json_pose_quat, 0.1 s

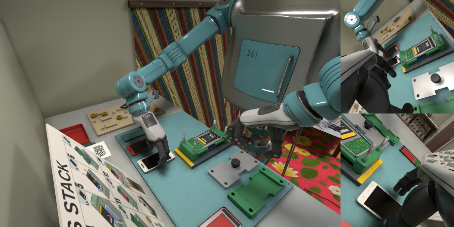R 547 -44 45, -1 1 -100, 0 100 1, 58, tips 15 10 125, 21 83 126, 4 83 125. L 414 172 152, 0 0 -100, -33 94 0, 40, tips 16 -9 116, 15 -85 117, 6 -43 74. Base. Camera 752 323 443, -49 -70 -52, -82 57 0
{"right": {"position": [0.547, -0.044, 0.045], "rotation": [0.003, -0.002, -1.000, -0.005], "gripper": 0.058, "thumb": [0.015, 0.010, 0.125], "index": [0.021, 0.083, 0.126], "middle": [0.004, 0.083, 0.125]}, "left": {"position": [0.414, 0.172, 0.152], "rotation": [0.000, 0.170, -0.986, -0.001], "gripper": 0.040, "thumb": [0.016, -0.009, 0.116], "index": [0.015, -0.085, 0.117], "middle": [0.006, -0.043, 0.074]}, "base": [0.000, 0.000, 0.000]}

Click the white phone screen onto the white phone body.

{"right": {"position": [0.547, -0.043, 0.031]}, "left": {"position": [0.415, 0.172, 0.152], "index": [0.015, -0.084, 0.117]}}
